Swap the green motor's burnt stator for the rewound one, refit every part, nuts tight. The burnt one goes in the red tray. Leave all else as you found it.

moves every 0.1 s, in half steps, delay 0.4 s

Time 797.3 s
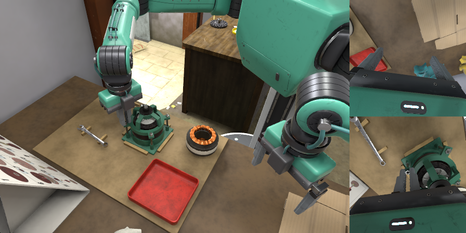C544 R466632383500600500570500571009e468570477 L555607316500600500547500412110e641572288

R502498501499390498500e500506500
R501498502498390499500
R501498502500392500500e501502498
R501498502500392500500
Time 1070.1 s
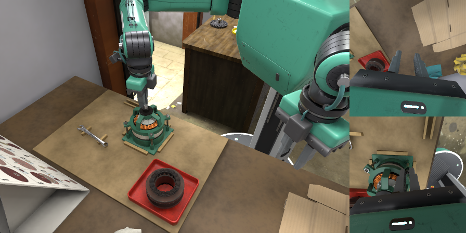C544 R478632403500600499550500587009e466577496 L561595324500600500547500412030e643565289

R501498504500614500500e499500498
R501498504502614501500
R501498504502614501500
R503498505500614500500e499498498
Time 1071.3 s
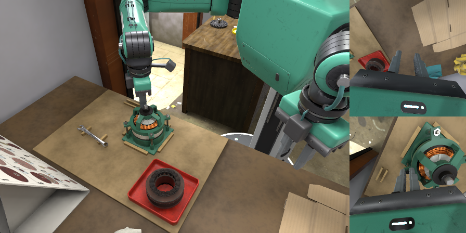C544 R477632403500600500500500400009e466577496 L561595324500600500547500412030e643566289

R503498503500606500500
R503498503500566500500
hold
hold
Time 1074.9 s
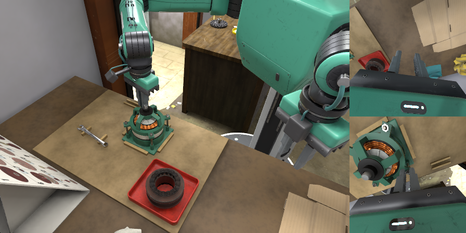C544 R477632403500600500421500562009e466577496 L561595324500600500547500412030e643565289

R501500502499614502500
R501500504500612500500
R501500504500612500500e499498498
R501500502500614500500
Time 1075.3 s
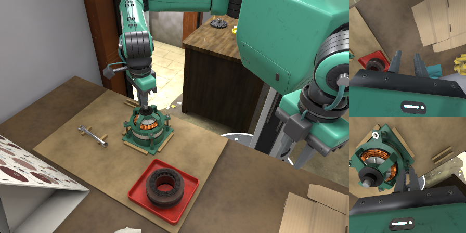C544 R477632403500600500465500594009e466577496 L561595324500600500547500412030e643565289

R501498502500614500500
R501498502500612500500
R501498502500612500500e499496498
R501500504500612500500
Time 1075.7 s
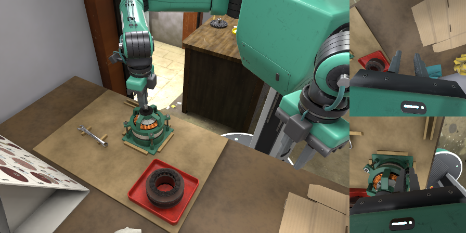C544 R477632403500600500539500592009e466577496 L561595324500600500547500412030e643565289

R501500504500612500500
R501498504500614500500
R501498504500614500500e499498496
R501498504500612500500
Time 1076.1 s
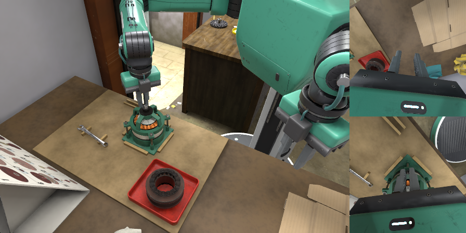C544 R477632403500600500598500520009e466577496 L561595324500600500547500412030e643565289

R501498502500614500500
R501498502500612500500
R501500502500614500500e499496496
R501498504500614500500
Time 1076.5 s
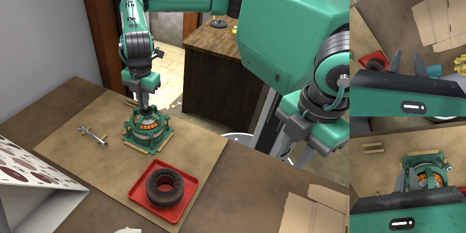C544 R477632403500600500579500438009e466577496 L561595324500600500547500412030e643566289

R501498504500612500500
R501498504500612500500
R501498502500604500500
R501498502500566500500e500496494
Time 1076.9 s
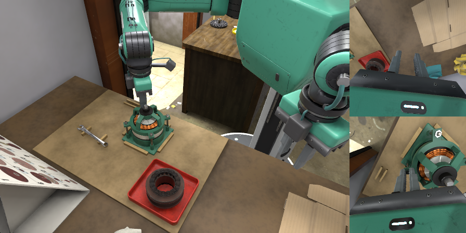C544 R477632403500600500515500401009e466577496 L561595324500600500547500412030e642566289

R501498502500526500500
hold
hold
R501498504500502500510
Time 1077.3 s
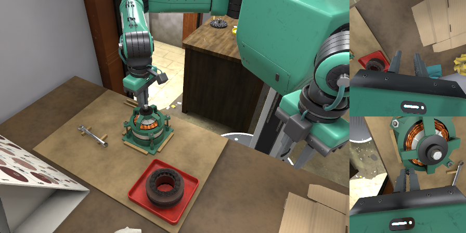C544 R477632403500600499439500421009e466578496 L561595324500600500547500412030e642566289

R501498504500502500509
hold
hold
R501498502500498500500
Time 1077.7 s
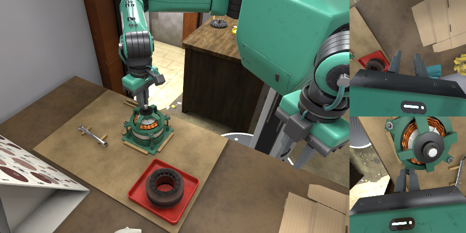C544 R477632403500600500437500422019e466577496 L561595324500600500547500412030e642566289

R499486504500490500500
R495472509500476500500
R479468514500448500500
R464474516500422500500
R453486509500412500500
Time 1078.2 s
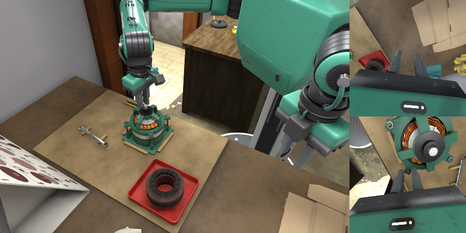C544 R477631404500600500440500420018e466577497 L561595324500600500547500412030e642566289

R448496499500408500500e500498494
R448504493500408500500e500500487
R449508489500408500512e500502485
R450510487500408500500e500504479
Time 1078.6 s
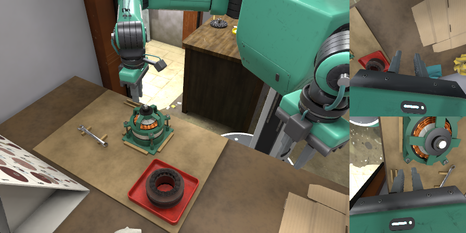C544 R470626406500600500488500401018e466575499 L561595324500600500547500412030e642566289

R450510485500408500500
R451514483498408501500
R451516481498406501500
R454516480500406500500e502504467
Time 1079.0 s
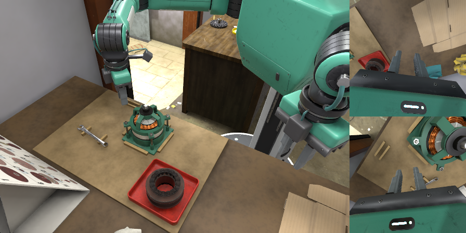C544 R458628403500600500554500416030e466575496 L561595324500600500547500412030e643566289

R454516478500408500500e503504461
R458516475499408502500e504508459
R460518473499408502500e505508456
R461518469499406502500e507508450
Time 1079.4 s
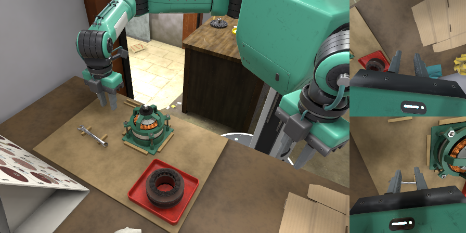C544 R447631399501600500596499472030e466577490 L561595324500600500547500412030e643566289

R466514467498408499500e509512449
R477512466498418499500e511508451
R489508467499432502500
R497504482499460502500
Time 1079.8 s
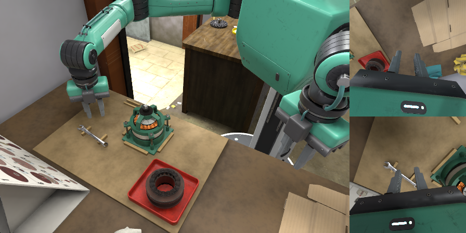C544 R439635393500600500595500532030e467579484 L561595324500600500547500412030e643565289

R501500496
hold
hold
R501520502501500502490
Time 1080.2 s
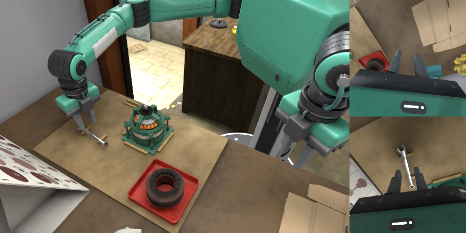C544 R435638385500600500561500579030e469580473 L561595324500600500547500412030e643565289

R504544501503500505500
R504546501503500505500
R501534502503500505500
R501518502
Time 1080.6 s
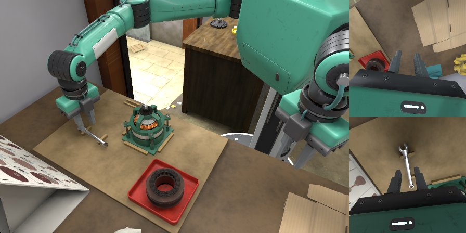C544 R434638385500600500561500579028e469580473 L561595324500600500547500412030e643565289

hold
hold
R501498504500500500480
hold
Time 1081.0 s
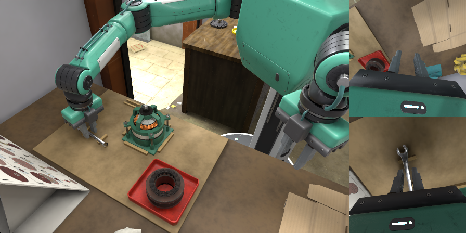C544 R435648385497600502561500579020e469585471 L561595324500600500547500412030e643565289

hold
hold
hold
hold
R500478506497496497500
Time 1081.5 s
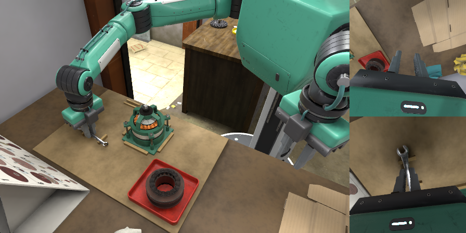C544 R435648385496600503561500579010e469585472 L561595324500600500547500412030e643565289

R503458518494488492500
R513440540495474494500e488474547
R530434559499462498500e486466567 Le498498499
R552438568501456498500e487468576
R573450564501454498500
R586460555500454500500
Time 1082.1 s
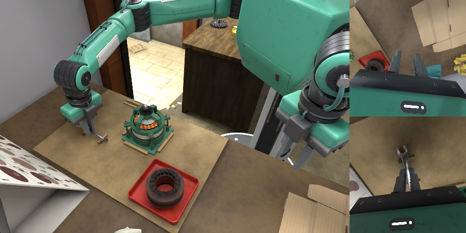C544 R435642388500600500555500583010e468582478 L561595324500600500547500412030e643565289

R596470548501452498500
R604480544502452499500e500490540
R606486536501452498500e501494532
R608490531501452498500e501498523
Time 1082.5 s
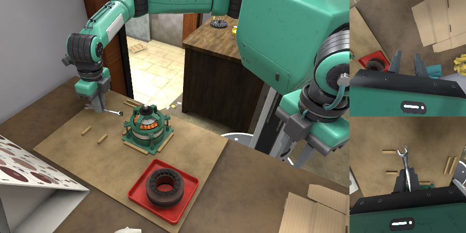C544 R445631400500600499529501596010e466577491 L561595324500600500547500412030e643565289

R609496525501454498500e500502506
R610502515501454498500e500502492 Le496500499
R611506507501452498500
R610514496501452498500
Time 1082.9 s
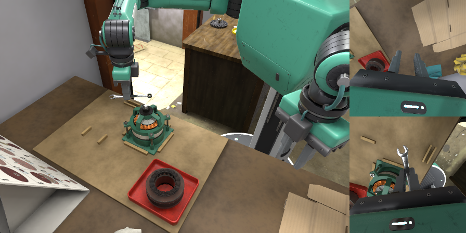C544 R470626409500600499489501599010e466574504 L561595324500600500547500412030e643565289

R602514481500454500500
R579520468500460500500
R553520462501470498500
R526512477501484498500
